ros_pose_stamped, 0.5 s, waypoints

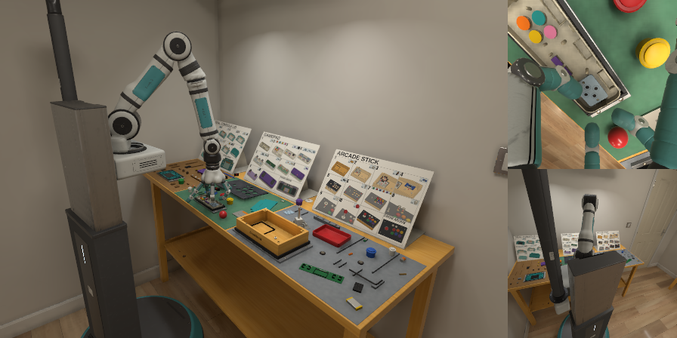R 353 -169 900, 2 1 -100, -14 -99 -1, 45, tips 0 -30 133, 112 -37 130, 18 24 133, -18 25 133, -111 -36 131. Base. Camera -448 -1167 1465, 69 65 -31, 69 -73 1
pose: {position: {x: 0.3535, y: -0.1692, z: 0.8997}, orientation: {x: -0.997, y: 0.071, z: -0.009, w: 0.004}}
gripper: {position: 0.0449}
thumb: {thumb_x: 0.0000, thumb_y: -0.0302, thumb_z: 0.1326}
index: {index_x: 0.1118, index_y: -0.0366, index_z: 0.1300}
middle: {middle_x: 0.0180, middle_y: 0.0242, middle_z: 0.1327}
ring: {ring_x: -0.0185, ring_y: 0.0249, ring_z: 0.1328}
little: {little_x: -0.1106, little_y: -0.0357, little_z: 0.1314}
base: {forward: 0.0000, left: 0.0000, turn_left: 0.000}

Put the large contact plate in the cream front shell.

pose: {position: {x: 0.3534, y: -0.1685, z: 0.9055}, orientation: {x: -0.997, y: 0.071, z: -0.008, w: 0.004}}
gripper: {position: 0.0450}
thumb: {thumb_x: 0.0000, thumb_y: -0.0300, thumb_z: 0.1327}
index: {index_x: 0.1123, index_y: -0.0368, index_z: 0.1297}
middle: {middle_x: 0.0182, middle_y: 0.0242, middle_z: 0.1326}
ring: {ring_x: -0.0189, ring_y: 0.0252, ring_z: 0.1321}
little: {little_x: -0.1133, little_y: -0.0363, little_z: 0.1286}
